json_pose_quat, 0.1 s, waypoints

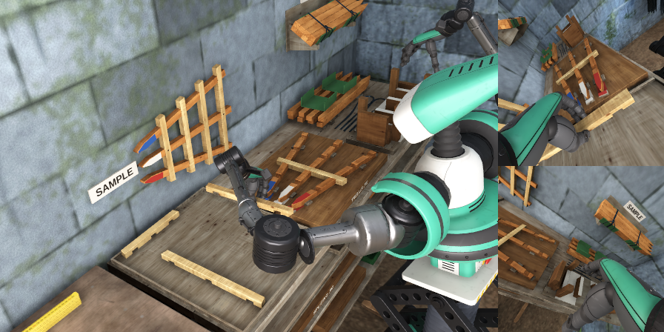R 358 -398 345, 0 0 -100, 100 0 0, 96, tips 15 -12 123, 21 106 124, 4 106 125, -13 107 122, -28 104 102. L 502 232 99, 1 1 -100, -22 97 1, 17, tips 14 -31 124, 23 -62 126, 6 -62 125, -10 -43 56, -22 -41 51. Base. Camera -322 1020 959, 62 -57 -54, -71 -70 -6
{"right": {"position": [0.358, -0.398, 0.345], "rotation": [0.000, 0.707, 0.707, 0.001], "gripper": 0.096, "thumb": [0.015, -0.012, 0.123], "index": [0.021, 0.106, 0.124], "middle": [0.004, 0.106, 0.125], "ring": [-0.013, 0.107, 0.122], "little": [-0.028, 0.104, 0.102]}, "left": {"position": [0.502, 0.232, 0.099], "rotation": [0.007, -0.112, 0.994, 0.004], "gripper": 0.017, "thumb": [0.014, -0.031, 0.124], "index": [0.023, -0.062, 0.126], "middle": [0.006, -0.062, 0.125], "ring": [-0.010, -0.043, 0.056], "little": [-0.022, -0.041, 0.051]}, "base": [0.000, 0.000, 0.000]}

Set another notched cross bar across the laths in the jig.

{"right": {"position": [0.359, -0.399, 0.345], "rotation": [0.000, 0.707, 0.707, 0.000]}, "left": {"position": [0.506, 0.134, 0.098], "rotation": [-0.002, -0.139, 0.990, 0.004], "gripper": 0.003, "thumb": [0.017, -0.050, 0.118], "index": [0.022, -0.052, 0.122], "middle": [0.006, -0.052, 0.121], "ring": [-0.010, -0.044, 0.055], "little": [-0.021, -0.041, 0.051]}}
